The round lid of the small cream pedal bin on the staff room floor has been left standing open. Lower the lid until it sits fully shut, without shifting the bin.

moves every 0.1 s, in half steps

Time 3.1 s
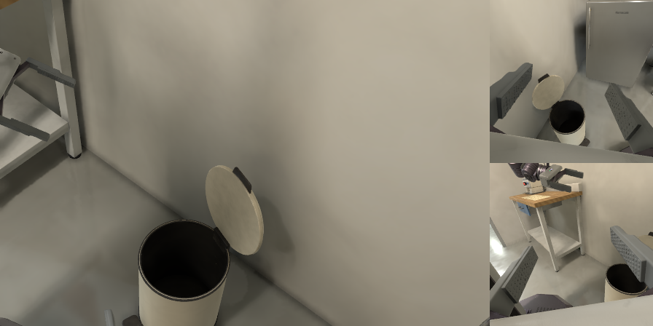C550 R463707335470507595594488530104e459642239 L443694430594529483473534410104e361622471

R498498499 L498498499
R498502499 L498500499
R498508499e500510500 L498508499e500510500
R498518499e500520500 L499518497e500520500
R499526497e500528500 L499526497e502530501
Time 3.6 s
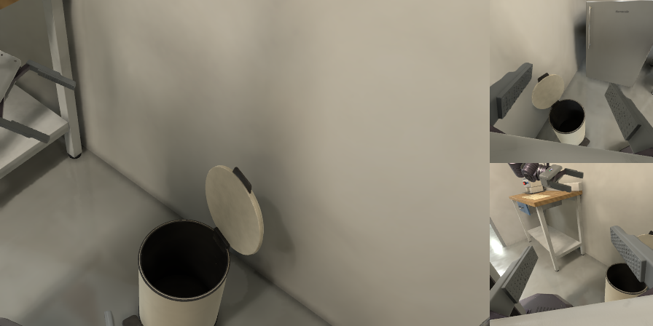C550 R463709335470507595595488530104e459644239 L443696430594529483473534410104e361624471

R501534498e500536500 L498534499e500536500
R498544499e501544503 L498542499e498544499
R498552499e500550506 L498550499e499552497
R498550499e498550506 L500550500e500550496
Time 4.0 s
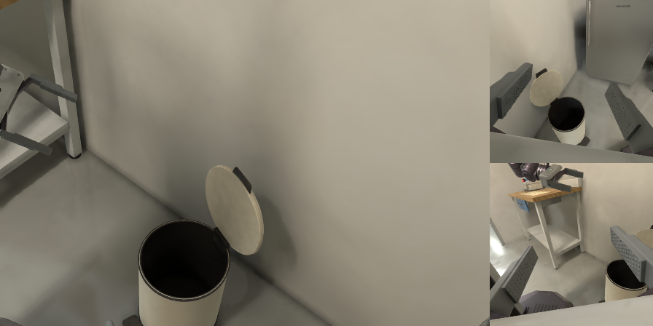C550 R464718335470507595595488530104e459653240 L443705430594529483473534410104e361633471

R498544499e499546504 L498546499e499546497
R498540499e500542500 L498542499e500542500
R499540497e502542501 L499540497e500542500
R499540497e501540498 L499538497e502540501
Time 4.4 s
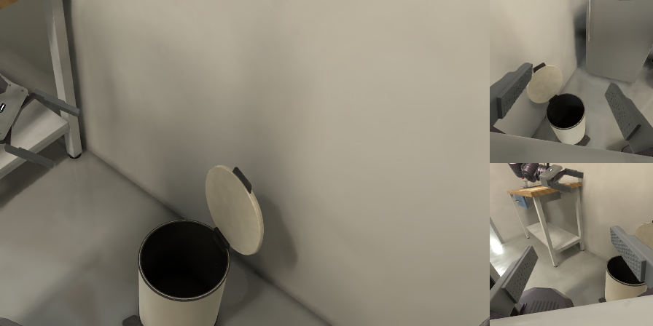C550 R463728335470507595595488530104e459662240 L443715430594529483473534410104e360642470

R498540499e500542500 L498540499e502542501
R498538499e500542500 L498538499e502540501
R498538499e500540500 L498538499e500540500
R500536500e502538501 L498536499e500538500
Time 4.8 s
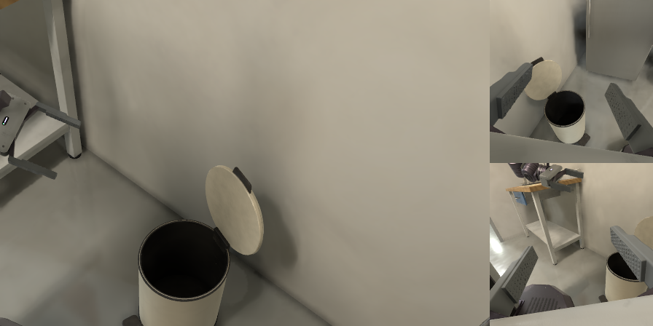C550 R463736335470507595595488530104e459671240 L443723430594529483473534410104e360651471

R500542500e501542503 L498542499e500542500
R498540499e500542500 L498540499e500542500
R499542497e500544500 L498542499e500544500
R499540497e501542498 L498540499e502542501
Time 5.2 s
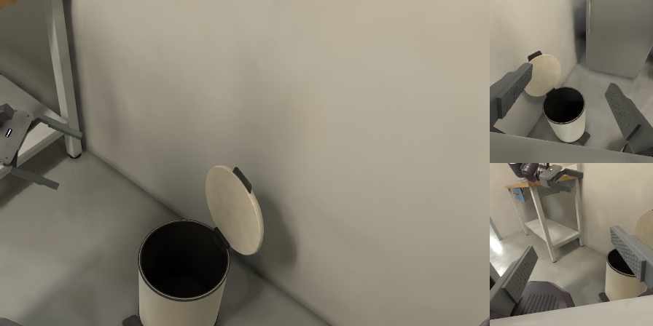C550 R463745335470507595595488530104e459680240 L443732430594529483473534410104e360660471

R498542499e500544500 L499540497e502544501
R498542499e500544500 L499540497e500544500
R498542499e500544500 L498542499e500544500
R498544499e500544500 L498544499e500546500
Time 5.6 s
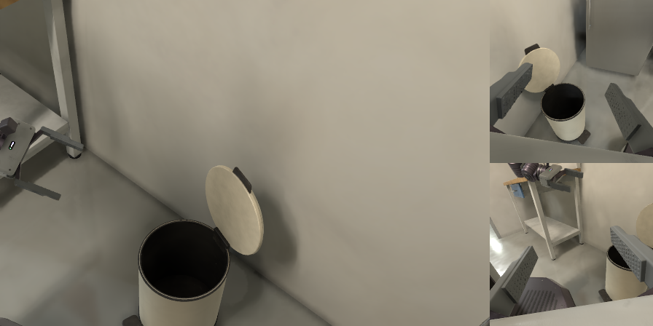C550 R463754335470507595595488530104e459689240 L443741430594529483473534410104e360669471

R500544500e500544500 L500544500e502544501
R500542500e500544500 L500542500e502544501
R498542499e500544500 L498542499e500544500
R499542497e500542500 L498542499e500544500
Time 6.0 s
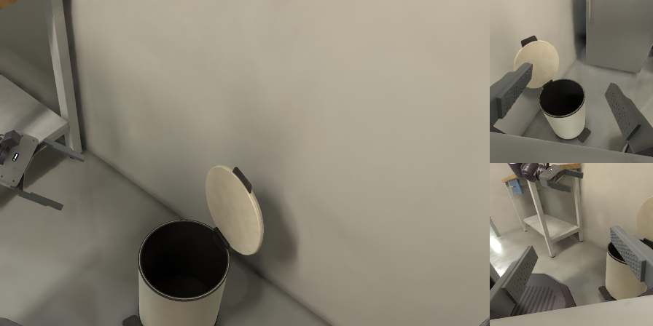C550 R463763335470507595595488530104e459698240 L443751430594529483473534410104e360678471

R499540497e500542500 L499540497e500542500
R500534500e501538498 L499534497e501538503
R498528499e502532494 L498528499e504532506
R498518499e501522496 L498518499e502524505
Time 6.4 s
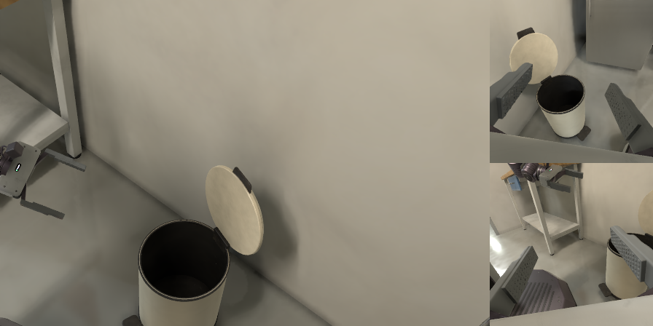C550 R463771335470507595594488530104e459706239 L443759430594529483473534410104e361686471

R498508499
hold
R498502499 L500500500
hold
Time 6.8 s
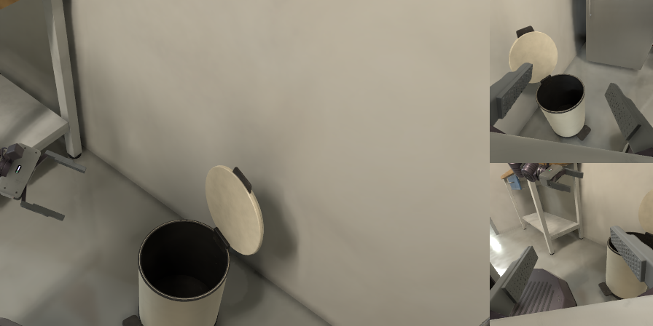C550 R463772335470507595595488530104e459707239 L443759430594529483473534410104e361687471

hold
L509506504492496503462
L527512508481490510500
L553522518465480519500
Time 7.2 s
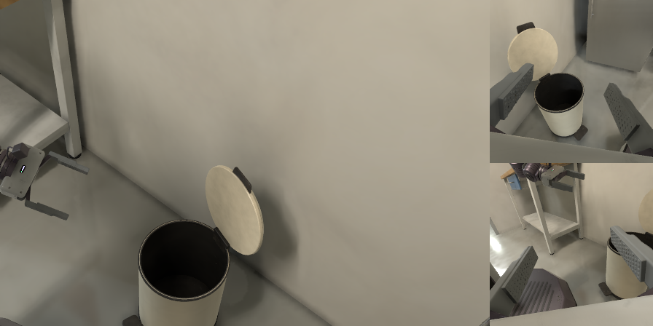C550 R463772335470507595595488530104e459708239 L446761431594531484476527407097e362688471

L575530527450472524500
L585532531442466527500
L587530529442462527500
L587528529442460527500
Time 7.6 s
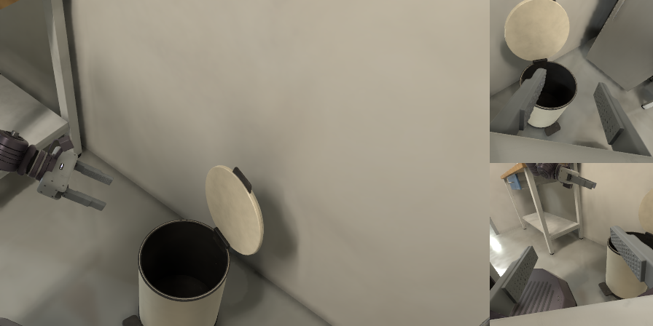C550 R463772335470507595595488530104e459708239 L463768437590543492498486401066e368691472

L587526529443458525500
L587522531446454524500
L587518529446452522500
L587514529448452518500
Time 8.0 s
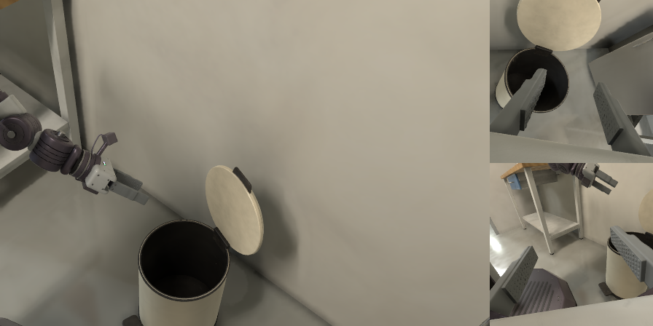C550 R463772335470507595595488530104e459707239 L482773444583556500533451419066e377697471

L588510528450450519500
L589504526450446517500
L589498526453444516500
L589492526454442514500
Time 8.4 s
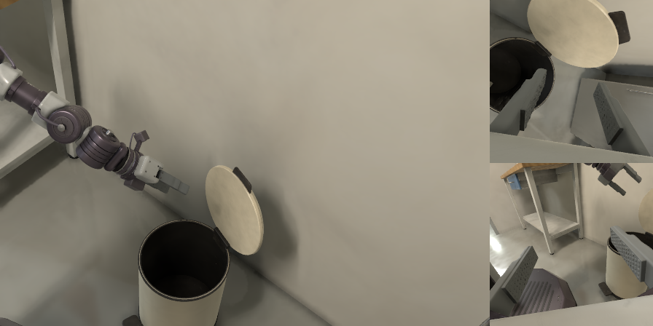C550 R463772335470507595595488530104e459707239 L502774450574567508564434460066e391706468

L587486525456442513500
L584476522457440511500
L580468520460440510500
L571460517464442510500
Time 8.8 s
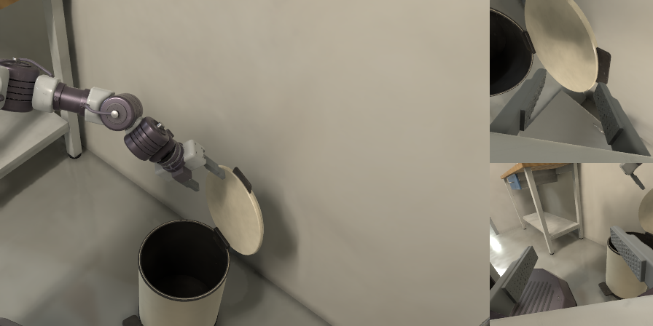C550 R463772335470507595595488530104e459707239 L520770456563576516575435512066e412712460

L560458510471446508500
L543464506479460505500
L525478503488476504500
L507488503495488502500
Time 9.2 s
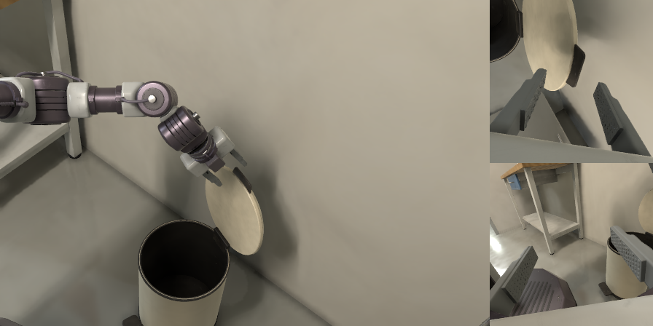C550 R463772335470507595595488530104e459707239 L530763457554582520569443544066e428712452

hold
hold
hold
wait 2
L496498499
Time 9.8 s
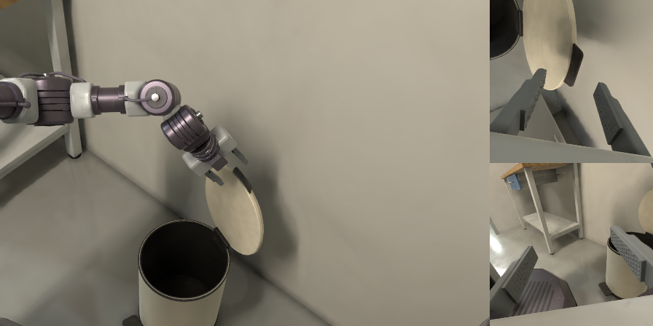C550 R463772335470507595595488530104e459707239 L530762457554582520569444546066e429711452

hold
hold
hold
L506508502
L514520508
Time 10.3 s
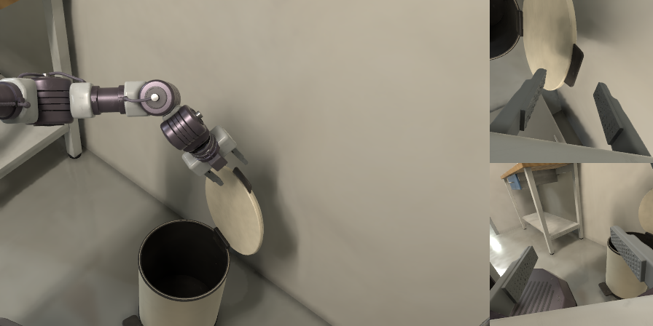C550 R463772335470507595595488530104e459707239 L530762457554582520569444546066e429711452

L522536511
L528546511501500498476
L528550511
L524548509
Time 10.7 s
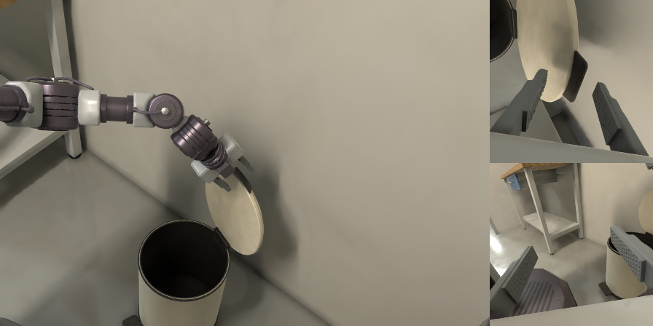C550 R463772335470507595595488530104e459707239 L536773460554582520569444546059e433712449

L517536506
L506522502501500498489
L492506493501500496500
L476498484502500494495
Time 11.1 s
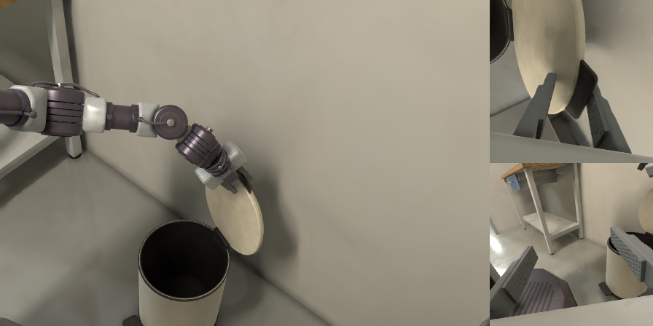C550 R463772335470507595595488530104e459707239 L538778460555581521568443546040e434713447

L457494473505500491500
L442496462507502488493
L427502450508502486500
L416508444508502484500
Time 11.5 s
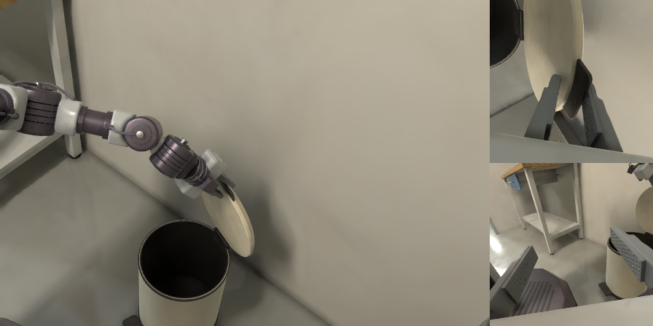C550 R463772335470507595595488530104e459707239 L527777453561575524563435542029e419718451

L412520440508502486500
L413528441508502486500
L416538444505502487500
L418548445504502489519
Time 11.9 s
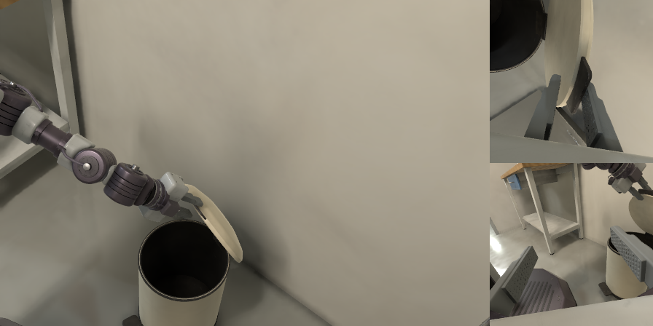C550 R463772335470507595595488530104e459707239 L510783441569568526557427538029e402721454

L423556451505502491500
L427562450505502491500
L433570457504500491500
L442578462503500493500
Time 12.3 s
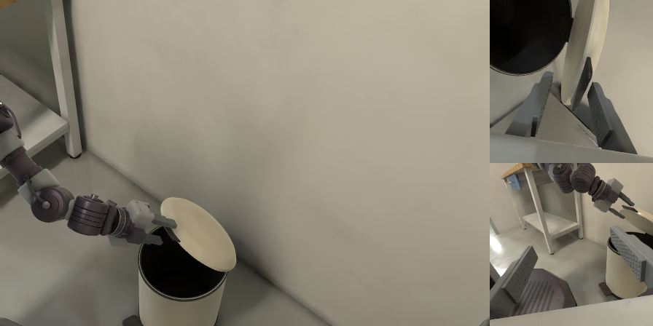C550 R463772335470507595595488530104e459707239 L495796431573562527553423535048e394727447

L450588468502502494500
L459592473502502494500
L469594480502502494500
L478590485
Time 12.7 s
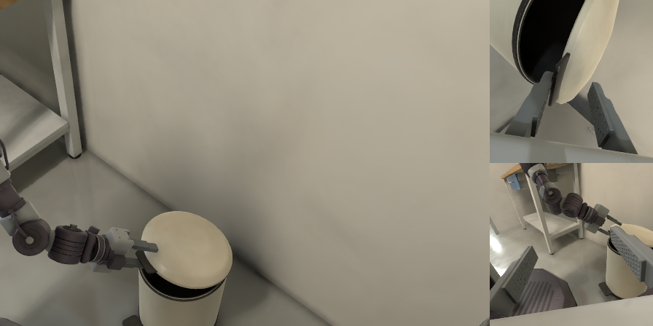C550 R463772335470507595595488530104e459707239 L486816425576559527550420533048e391735434

L485576490501502498500
L490560494
L494542498
L497528501498500499500
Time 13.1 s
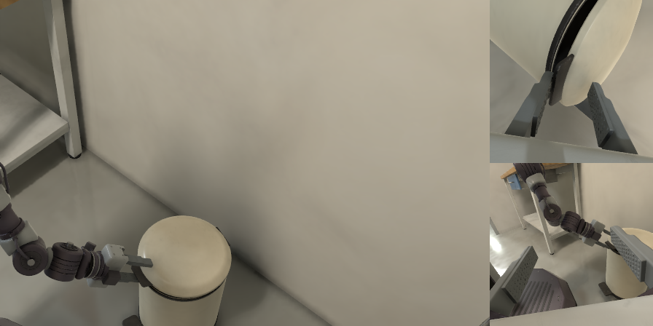C550 R463772335470507595595488530104e459707239 L484829423577558527549419532048e394740424

L499516502
L500508500500500500500
L500506500
L500504500
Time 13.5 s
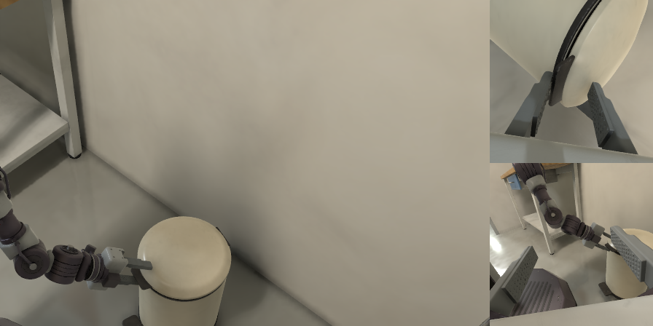C550 R463772335470507595595488530104e459707239 L484832424578557526549419533048e395741421

L500504500
L500504500
L500504500
L498504499
